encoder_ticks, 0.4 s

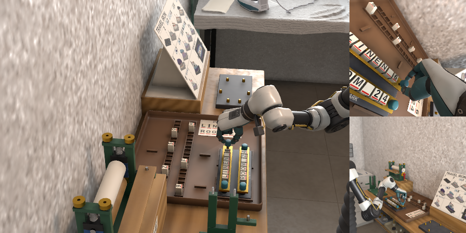R joints -2 30 122 -5 -96 32, 377 -429 924, -16 -26 -95, 85 -52 0, 6, tips 15 33 124, 15 63 125, 7 45 63, -10 42 56, -22 41 51. Torso joints 374. Base. Camera 1065 734 1874, -33 -77 -54, -92 40 -1
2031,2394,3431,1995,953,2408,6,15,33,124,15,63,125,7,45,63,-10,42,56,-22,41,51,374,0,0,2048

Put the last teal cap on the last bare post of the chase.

2022,2387,3422,1987,969,2409,0,17,43,121,17,53,122,7,45,63,-11,43,56,-21,41,52,374,0,0,2048
